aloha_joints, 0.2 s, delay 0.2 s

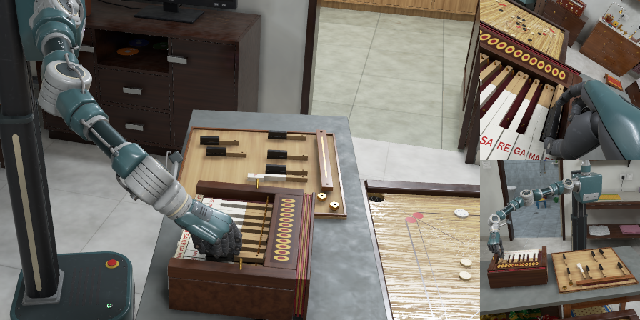R joints 47 82 -66 32 144 -49 -50, 421 -755 130, 15 15 -98, 94 -33 9, 34, tips 16 14 124, 22 83 126, 6 44 75, -10 40 66, -21 39 59. Torso joints 729. Base. Camera 310 -1855 960, 12 86 -49, 99 -12 2
[0.822, 1.427, -1.159, 0.561, 2.507, -0.861, -0.869, 0.35, 0.016, 0.014, 0.124, 0.022, 0.083, 0.126, 0.006, 0.044, 0.075, -0.010, 0.040, 0.066, -0.021, 0.039, 0.059, 0.729, 0.000, 0.000, 0.000]

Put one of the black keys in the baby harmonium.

[0.762, 1.498, -1.173, 0.732, 2.494, -0.707, -0.832, 0.20, 0.016, 0.023, 0.123, 0.022, 0.075, 0.125, 0.006, 0.044, 0.075, -0.010, 0.041, 0.066, -0.021, 0.039, 0.060, 0.729, 0.000, 0.000, 0.000]
